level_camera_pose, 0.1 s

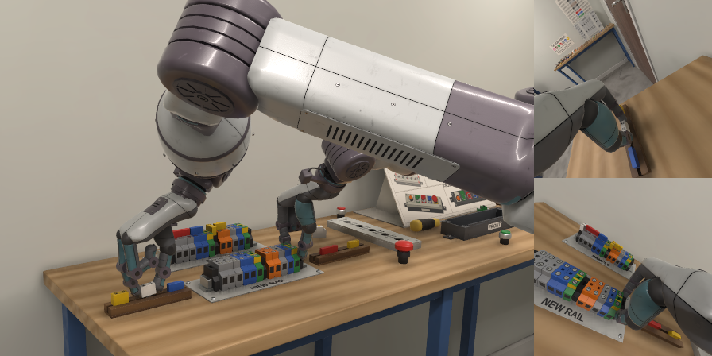R 66 401 1218, -4 100 2, -56 -4 83, 13, tips 20 34 153, 23 81 154, 9 55 79. L -208 409 1013, -2 100 -1, 79 2 62, 12, tips 23 -33 153, 25 -76 155, 9 -56 79. Camera 451, 0 20 98, 100 -2 0
R517600554496600502444496583013t500500500i500500500m500500500 L448602503498600499579502562012t500500500i500500500m500500500

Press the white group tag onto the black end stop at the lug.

R517605554496600502444496583000t503517495i502483495 L448602503498600499578502562000t502482495i502517494
